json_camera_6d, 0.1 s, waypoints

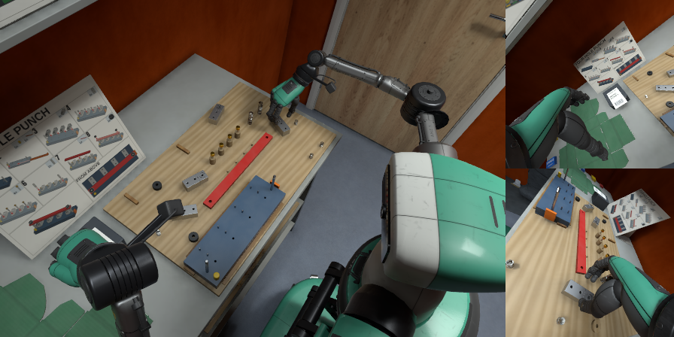R 99 -172 1212, -9 56 82, -84 40 -36, 41, tips 15 19 124, 23 74 126, 7 75 125, -10 40 66, -21 39 59. L -238 160 584, -8 55 83, 83 50 -25, 96, tips 15 12 123, 21 -106 124, 4 -106 125, -13 -107 122, -28 -104 102. Base. Camera 1813, 8 -55 -83
{"right": {"position": [0.099, -0.172, 1.212], "rotation": [0.533, 0.726, -0.435, -0.841, 0.399, -0.364], "gripper": 0.041, "thumb": [0.015, 0.019, 0.124], "index": [0.023, 0.074, 0.126], "middle": [0.007, 0.075, 0.125], "ring": [-0.010, 0.040, 0.066], "little": [-0.021, 0.039, 0.059]}, "left": {"position": [-0.238, 0.160, 0.584], "rotation": [0.556, -0.664, 0.500, 0.827, 0.503, -0.251], "gripper": 0.096, "thumb": [0.015, 0.012, 0.123], "index": [0.021, -0.106, 0.124], "middle": [0.004, -0.106, 0.125], "ring": [-0.013, -0.107, 0.122], "little": [-0.028, -0.104, 0.102]}, "base": [0.000, 0.000, 0.000]}

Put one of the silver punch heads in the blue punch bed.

{"right": {"position": [0.099, -0.169, 1.225], "rotation": [0.528, 0.732, -0.430, -0.845, 0.398, -0.358], "gripper": 0.041, "thumb": [0.015, 0.019, 0.124], "index": [0.024, 0.075, 0.126], "middle": [0.007, 0.075, 0.125], "ring": [-0.010, 0.040, 0.065], "little": [-0.021, 0.039, 0.059]}, "left": {"position": [-0.238, 0.160, 0.584], "rotation": [0.554, -0.664, 0.502, 0.828, 0.501, -0.252], "gripper": 0.096, "thumb": [0.015, 0.012, 0.123], "index": [0.021, -0.106, 0.124], "middle": [0.004, -0.106, 0.125], "ring": [-0.013, -0.107, 0.122], "little": [-0.028, -0.104, 0.102]}, "base": [0.001, 0.001, 0.001]}
